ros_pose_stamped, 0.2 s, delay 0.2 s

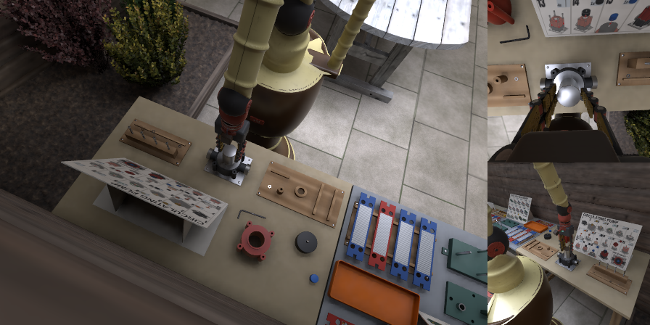R 425 -24 920, 0 0 -100, 0 -100 0, 54. Base. Camera 827 124 1756, -41 -9 -91, -39 92 8
pose: {position: {x: 0.4252, y: -0.0235, z: 0.9203}, orientation: {x: 1.000, y: 0.001, z: 0.002, w: 0.002}}
gripper: {position: 0.0538}
base: {forward: 0.0000, left: 0.0000, turn_left: 0.000}

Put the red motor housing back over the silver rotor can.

pose: {position: {x: 0.4252, y: -0.0237, z: 0.9240}, orientation: {x: 1.000, y: 0.001, z: 0.003, w: 0.001}}
gripper: {position: 0.0582}
